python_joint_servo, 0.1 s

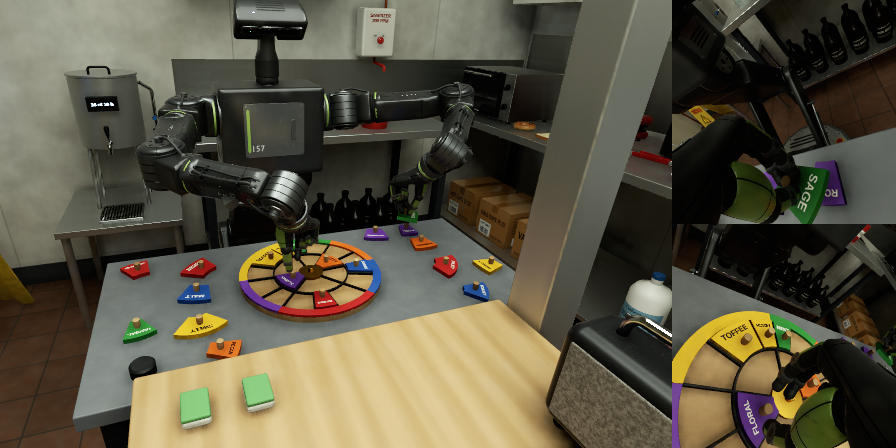R joints 85 14 -84 57 121 -104 -106, 476 -55 69, -4 2 -100, -89 44 4, 28, tips 15 25 124, 24 68 126, 7 68 126, -10 41 64, -22 40 57. L joints 108 61 -117 104 130 -100 -122, 323 300 77, -6 -1 -100, 94 33 -6, 3, tips 15 -36 124, 23 -54 126, 6 -55 126, -10 -42 56, -22 -42 51. Torso joints 386. Base. Camera 1225 -246 522, -84 32 -43, 34 94 3
right.servo_j([1.480, 0.247, -1.467, 0.997, 2.110, -1.811, -1.849])
right.gripper.move(0.028)
right.move_thumb(0.015, 0.025, 0.124)
right.move_index(0.024, 0.068, 0.126)
right.move_middle(0.007, 0.068, 0.126)
right.move_ring(-0.010, 0.041, 0.064)
right.move_little(-0.022, 0.040, 0.057)
left.servo_j([1.891, 1.068, -2.042, 1.814, 2.266, -1.737, -2.122])
left.gripper.move(0.003)
left.move_thumb(0.015, -0.036, 0.124)
left.move_index(0.023, -0.054, 0.126)
left.move_middle(0.006, -0.055, 0.126)
left.move_ring(-0.010, -0.042, 0.056)
left.move_little(-0.022, -0.042, 0.051)
torso.move(0.386)
base.move(0.000, 0.000, 0.000)

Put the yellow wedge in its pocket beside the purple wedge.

right.servo_j([1.472, 0.309, -1.453, 1.007, 2.112, -1.794, -1.829])
right.move_index(0.023, 0.068, 0.126)
right.move_middle(0.006, 0.068, 0.126)
right.move_ring(-0.010, 0.041, 0.065)
right.move_little(-0.021, 0.039, 0.060)
left.servo_j([1.888, 1.066, -2.043, 1.850, 2.343, -1.542, -1.891])
left.gripper.move(0.000)
left.move_thumb(0.017, -0.048, 0.121)
left.move_index(0.022, -0.047, 0.123)
left.move_middle(0.006, -0.049, 0.123)
left.move_little(-0.021, -0.041, 0.052)
torso.move(0.388)
